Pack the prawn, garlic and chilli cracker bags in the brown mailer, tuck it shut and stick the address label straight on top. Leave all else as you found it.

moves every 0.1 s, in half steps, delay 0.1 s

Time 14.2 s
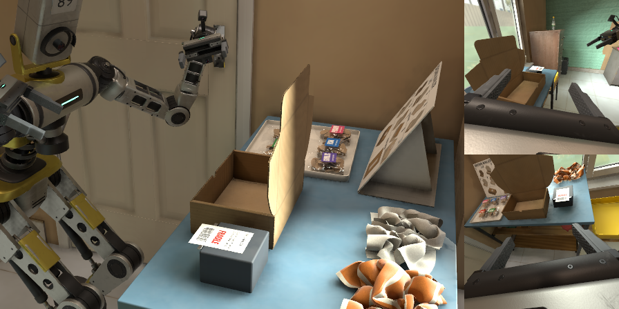C525 R406611529587550501496508400110e306630510 L480604630502507400404527500110e453667697

hold
B505500500
B518500500
B534500500
B546500500
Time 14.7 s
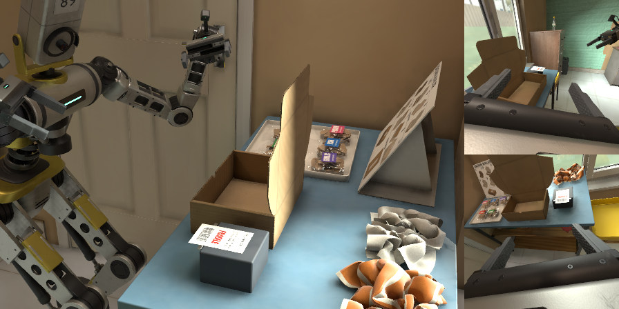C525 R412610526587549500496508400110e313630508 L486604628502507400404528500110e460667695

B549500500
B543500500
B529500500
hold
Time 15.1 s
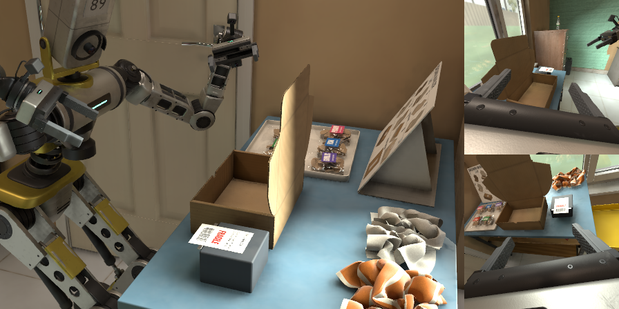C525 R430611520587550501496508400110e330630501 L504604621502507400404527500110e477667688

hold
hold
hold
hold
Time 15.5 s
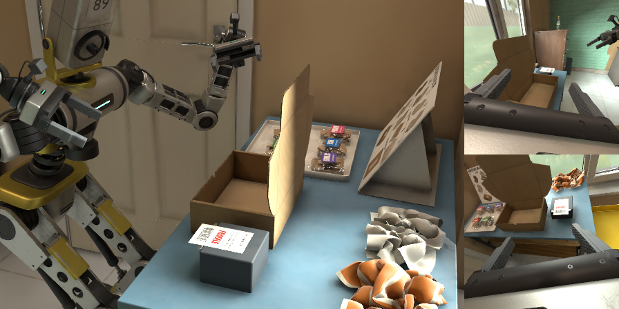C525 R429611520587550501496508400110e329630501 L503604621502507400404527500110e477667688

hold
L554520501505480510480
L610540504512460521500
L631552510514452523500
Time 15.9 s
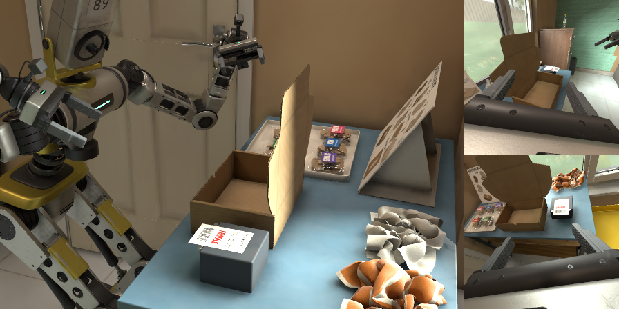C525 R429611520587550501496508400110e329630501 L514608622515512402403520487090e476666691

L627554517514450523500e500488515
L624558525513450525500e501488511
L619560534515450526500e505482512
L612560542515450524500e505482510
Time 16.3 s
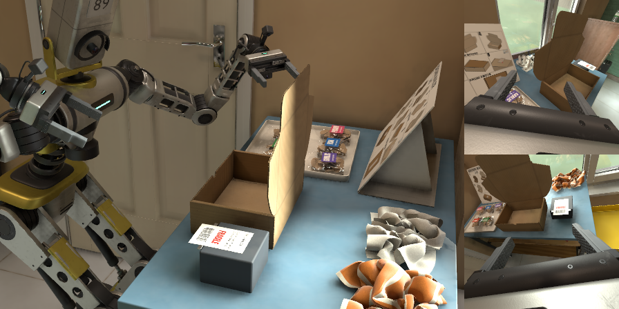C525 R429611520587550501496508400110e329630501 L540620627545527414411506455090e476663693

L606562549514450523500e506484506
L598564554514448523500e508484502
L590564560515448526500e511482499
L580562565515450526500e512482495
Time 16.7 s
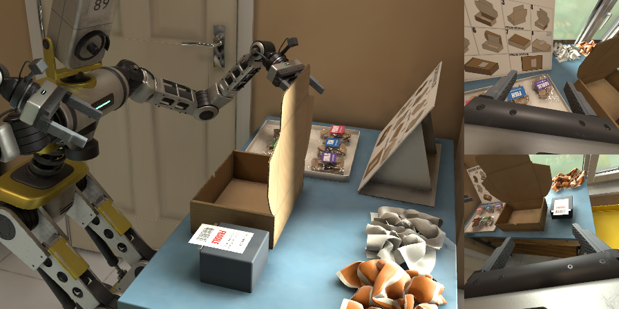C525 R429611520587550501496508400110e329630501 L561633638565544438432498427090e478659694

L572562569514450523500
L563562573514450523500
L554562574515450524500
L545558575515450524500
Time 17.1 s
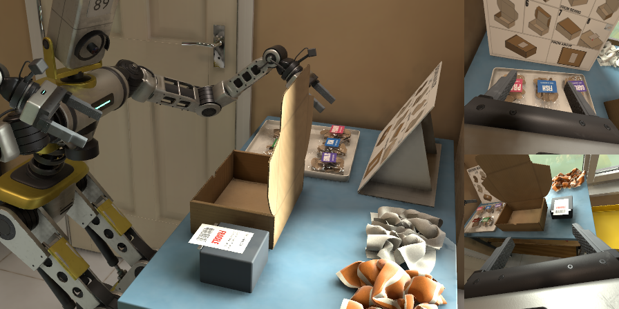C525 R429611520587550501496508400110e329630501 L575647653572561469463497407090e481656692

L534552570514452523500
L519532544508470515500
L505512516
L499502502502498501500
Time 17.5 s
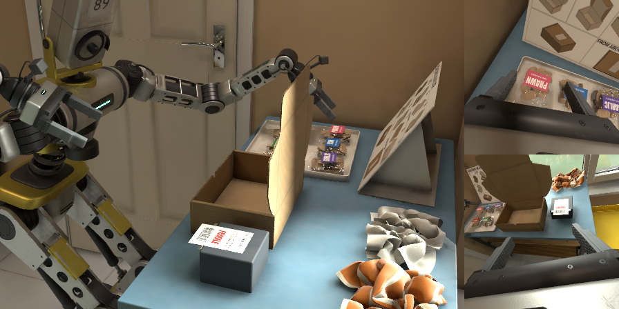C525 R429611520587550501496508400110e329630501 L579654663570571488484499401090e483653690

hold
hold
L518530497
L533558496
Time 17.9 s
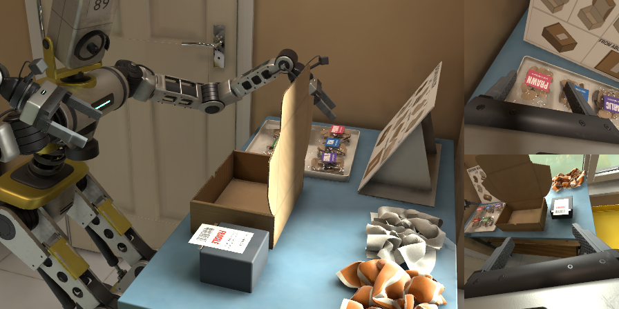C525 R429611520587549501496508400110e329630501 L580656663570571489485500401090e483653689

L535572496
L526564498
L515558499
L506550500501500498460e492524493
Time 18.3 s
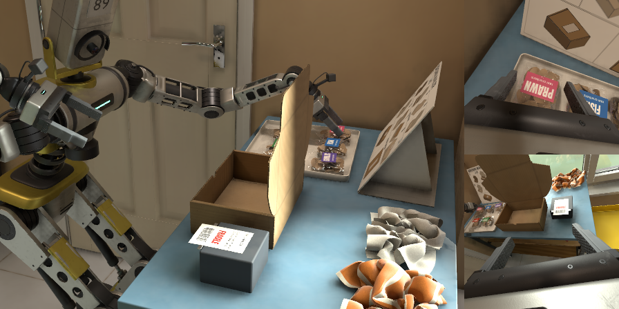C525 R429611520587550501496508400110e329630501 L586670662570571489485500401090e483657687

L502534501500500500460
L500516500500500500463
hold
L499506502
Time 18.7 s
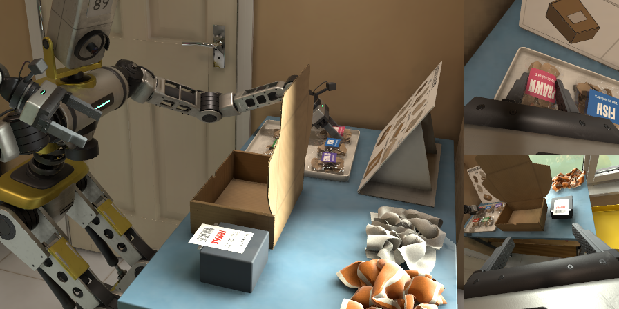C525 R429611520587550501496508400110e329630501 L586674662570570489484500401049e482659686

hold
hold
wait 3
L497484501499498502497
L495460503499498502496
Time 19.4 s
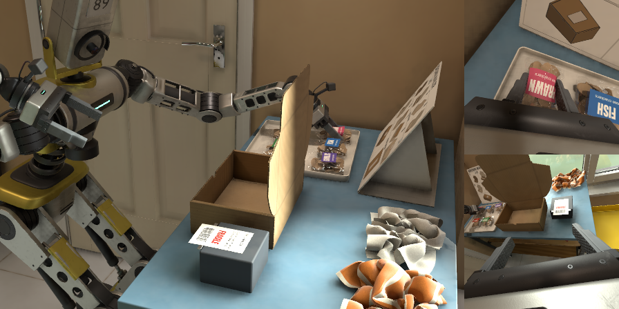C525 R429611520587550501496508400110e329630501 L586674662570570489484500401048e482659686

L489428503
L478408503502502501497
L473402504
L475410505500500500500
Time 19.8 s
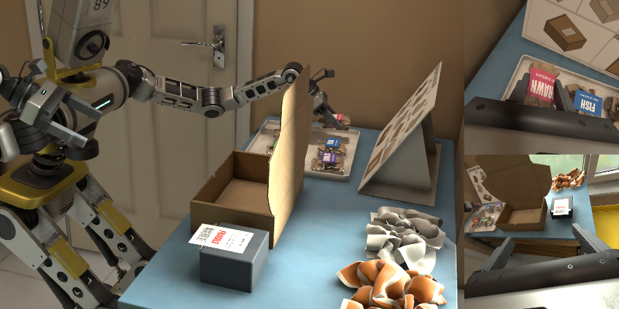C525 R429611520587550501496508400110e329630501 L583658663570571489484500401044e484653688

L485444501500500500497
L494478500500500500500
hold
hold
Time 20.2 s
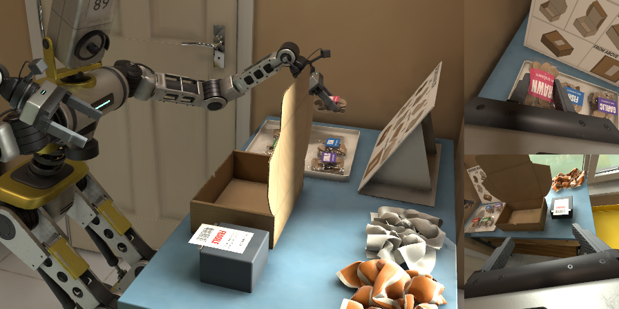C525 R429611520587550501496508400110e329630501 L580649663570571489485500401041e485650689

L500500500500500500497
L500500500500500500496
hold
L494500494
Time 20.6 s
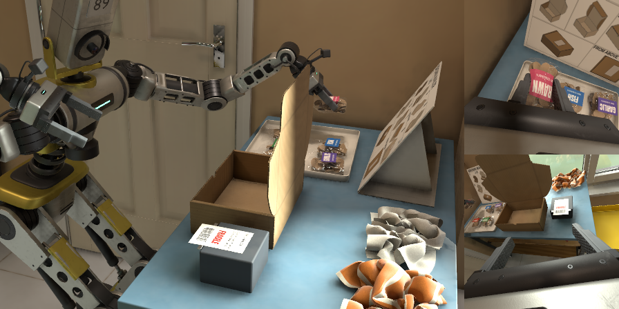C525 R429611520587550501496508400110e329630501 L580649663570571489485500401038e485650689

L464496461499504502500e497516497
L429490427501508503500e494526494
L412488409503510505497
L408488406503512505496
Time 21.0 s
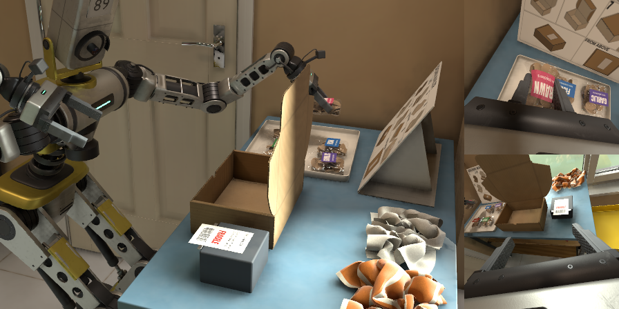C525 R429611520587550501496508400110e330630501 L570647653569571487481501402036e484654688

L409488404501512504500e504498495
L409488404500512506500e508480501
L411488404502510507500e514466496
L412490400502510507500e519458487
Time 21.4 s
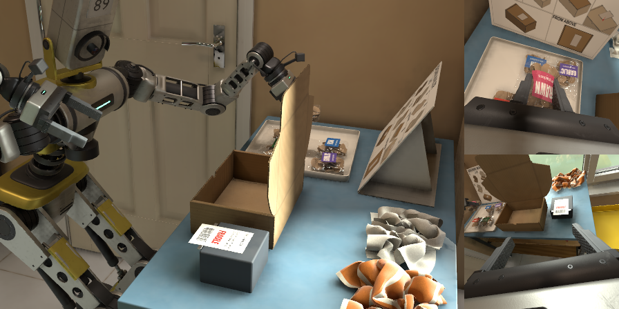C525 R429611520587550501496508400110e330630501 L551645633565574483473501404035e486651687

L418492394501510504500e523456474
L428494391501510504497e527456454
L438494386500510506496e529454436
L445496382500510506500e526454424
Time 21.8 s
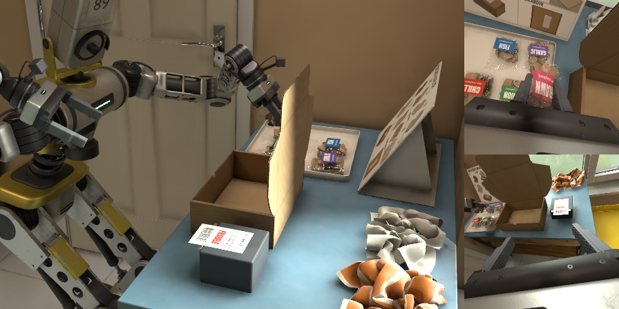C525 R429611520587550500496508400110e329630501 L535643610562576479467501406032e491641678

L450496379501510504500e522450419
L453498378501510504500e515458408
L453496378501508503500e506472401
L453498378501508503500
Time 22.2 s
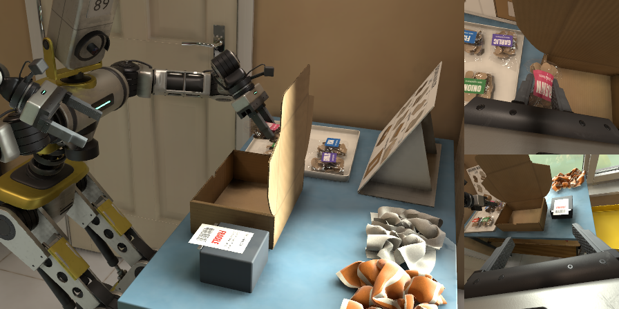C525 R429611520587550500496508400110e329630501 L525642584557579476461501408032e495633658

L455498378501510504500
L455500378501510504500
L456510381499508502500
L461524387499508502500
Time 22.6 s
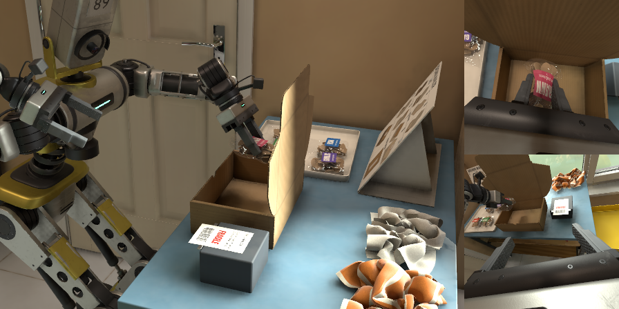C525 R429611520587550500496508400110e329630501 L516642558553580474455501411032e491629635

L477554413499506502500
L491580443499504502500
L503596470
L508598482
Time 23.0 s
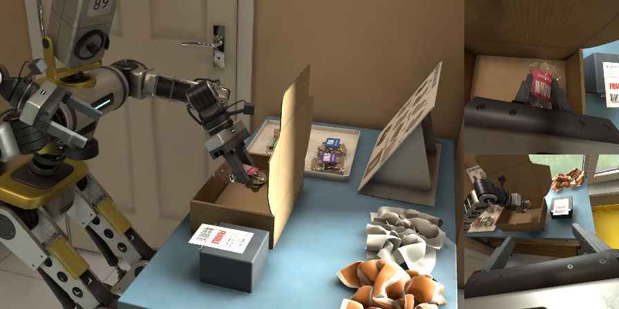C525 R429611520587550500496508400110e329630501 L512655541551581472452500412032e486634625

L509588492
L507572498
L504542499
hold
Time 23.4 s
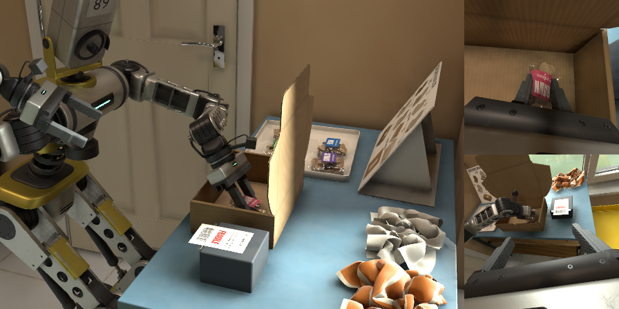C525 R429611520587550501496508400110e329630501 L513673540551581472452500412032e485642626

hold
hold
hold
hold
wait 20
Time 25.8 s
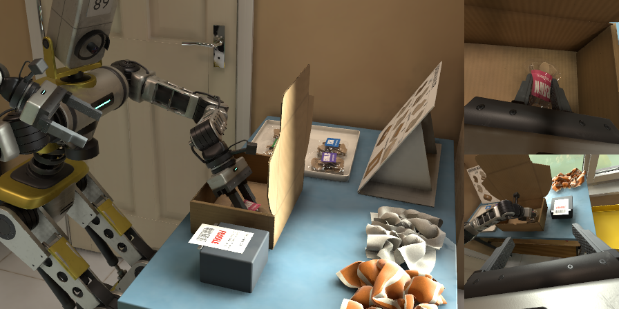C525 R429611520587550501496508400110e329630501 L513673540551581472452500412032e485642626

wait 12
L500500500500500500534
L502498501
L502494501
L499486502
L491452503
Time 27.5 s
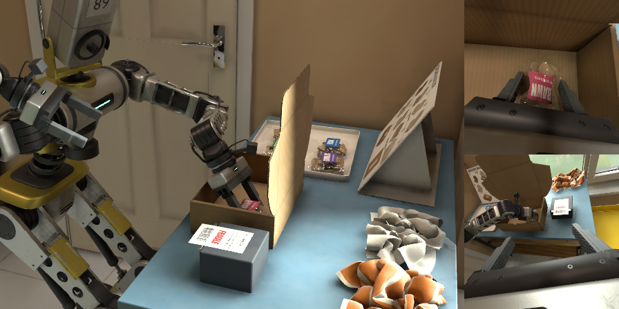C525 R429611520587550501496508400110e329630501 L513672540551581472452500412066e486641626

L485414508500500500524
L483388520
L490390539e512456514
L512426575499500497500
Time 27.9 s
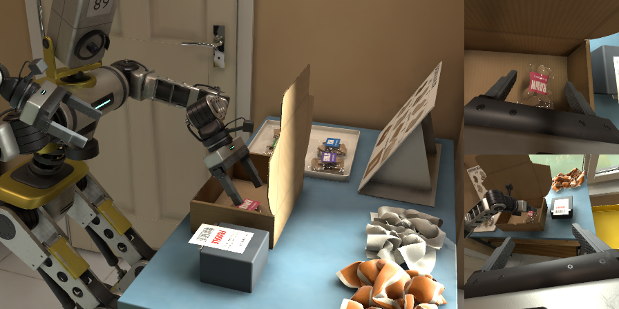C525 R429611520587550501496508400110e329630501 L510654543551581471451500413090e488632627

L533468607499502497500
L548496625499502497500
L550508625499502497500
L552512626
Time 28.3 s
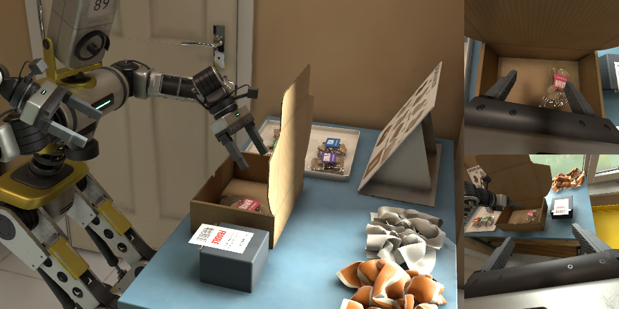C525 R429611520587550501496508400110e329630501 L517647565553579469450500413090e494634650

L551512628501502498500
L550512627499502497500
L551510623499502497500
L561512618499502497500
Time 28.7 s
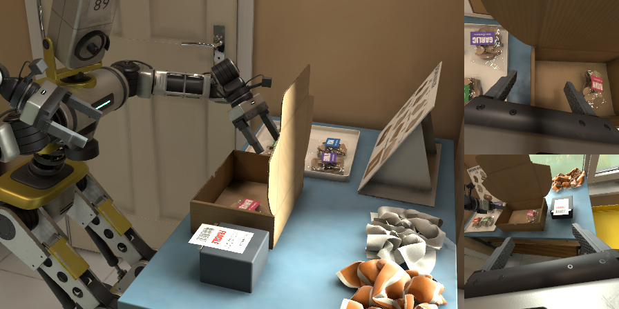C525 R429611520587550501496508400110e329630501 L527649592554578468449500414090e492639677

L575514606497502495500
L598516575496504494500
L617518542496504492500
L629520510496504492500
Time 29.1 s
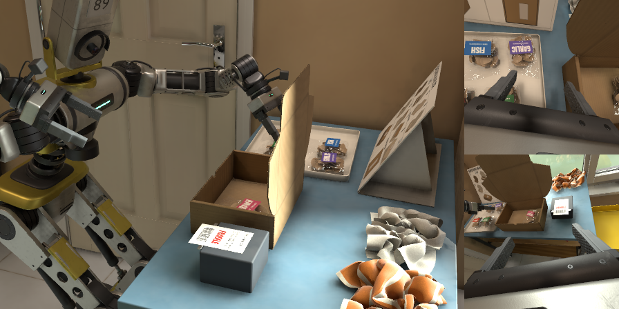C525 R429610520587549501496508400110e329630501 L545652612556575464447499415090e487641690

L623520491496504492500
L578512487
L528504492499500496500
L503498497
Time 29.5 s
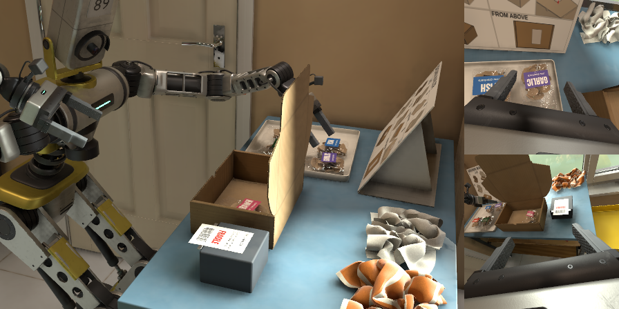C525 R429611520587550500496508400110e329630501 L566655612557572462445500417090e490641683

hold
L503506499
L513530494500492500500
L525556489500486500500
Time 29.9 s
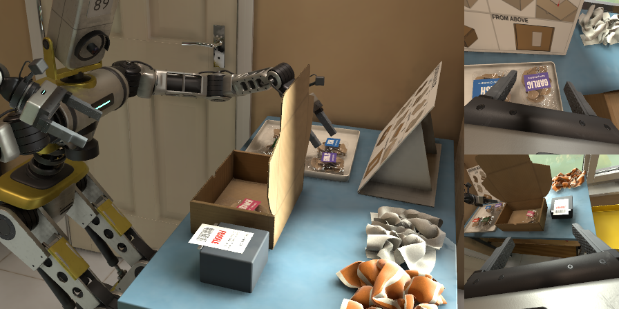C525 R429611520587550501496508400110e329630501 L566656611559571462445500416090e490642683

L526566490500488500500
L519562493500492500500
L510554495500494500500
L505548497500498500460
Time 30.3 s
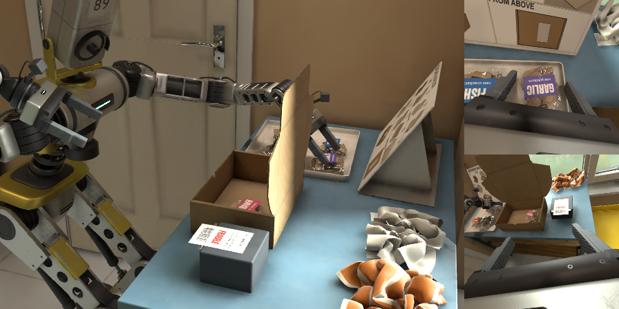C525 R429611520587550501496508400110e329630501 L571669610561572467452500412090e490647679

L503532499500500500460
L500516500500500500467
L499510497500500500493
hold
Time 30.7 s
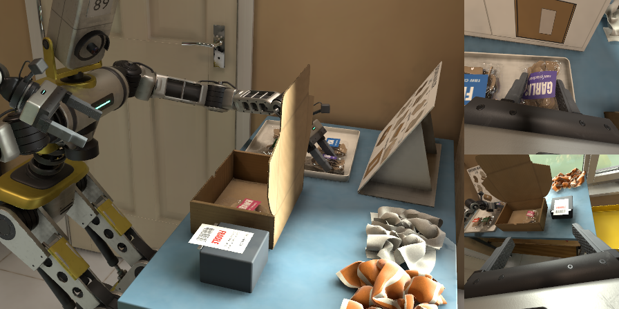C525 R429611520587550501496508400110e329630501 L572674609562571467453501412047e489649679

L498506499499500502500
hold
hold
L500504500
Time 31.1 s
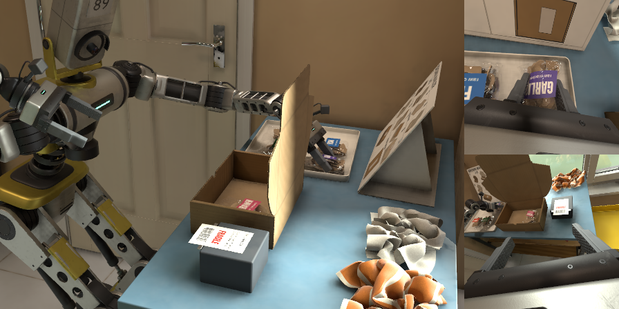C525 R429611520587550501496508400110e329630501 L571674609562571467453500412047e489649679

L500504500499500502505
hold
hold
L500504500499500502495
L500500500
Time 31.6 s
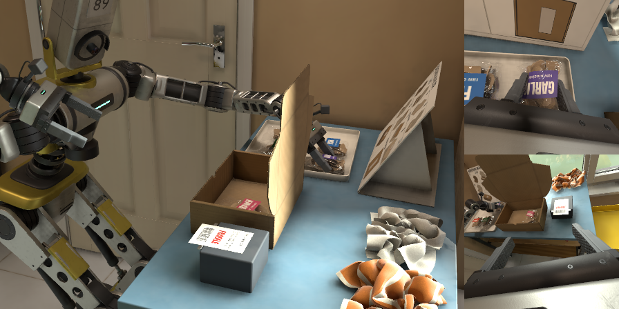C525 R429611520587550501496508400110e329630501 L571674609562571467453500412050e489649679

L497482501502500501497
L495458503
L487426506500500500497
L480408510
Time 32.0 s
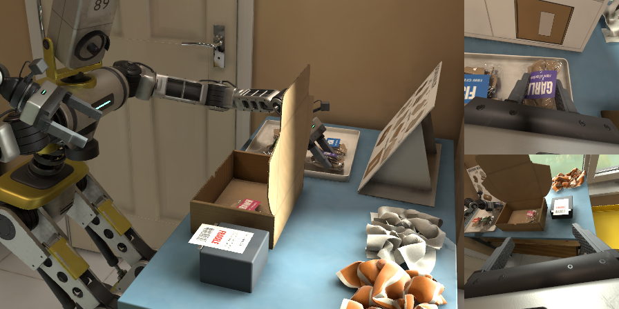C525 R429611520587550501496508400110e329630501 L571669610562572468453501412043e490646680

L477402514500500500497
L477412512
L487446508
hold
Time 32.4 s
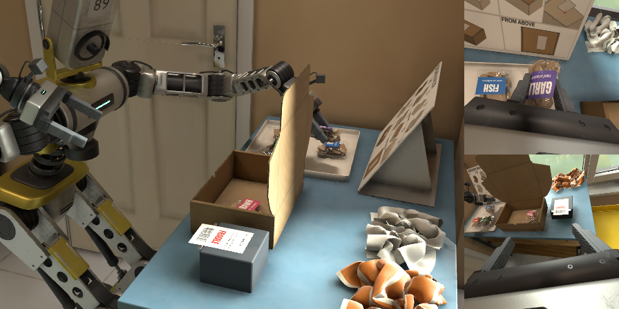C525 R429611520587550501496508400110e329630501 L566649612562571468453501412041e491639682

hold
L501500498
hold
hold
